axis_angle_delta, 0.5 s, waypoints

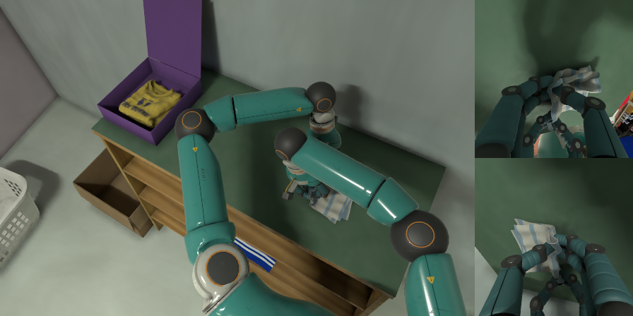R 428 202 887, 17 -25 -95, -4 96 -26, 0, tips 0 -6 142, 12 7 144, -12 5 144. L 511 212 886, -11 -27 -96, 11 -96 26, 0, tips 0 6 142, 12 -8 145, -12 -7 145. Base. Camera -26 42 1758, 41 37 -83, 61 -79 -6

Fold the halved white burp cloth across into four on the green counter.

right position: -0.1 0.5 -0.2; rotation: -0.97 0.06 -0.23 1.5; thumb: 0.0 1.9 -1.1; index: 0.0 -1.5 -0.7; middle: 0.0 -1.5 -0.8
left position: 0.0 0.5 -0.3; rotation: -0.92 0.01 0.40 1.3; thumb: 0.0 -1.8 -1.1; index: 0.0 1.6 -0.8; middle: 0.0 1.6 -0.7
base: 0.0 0.0 0.0
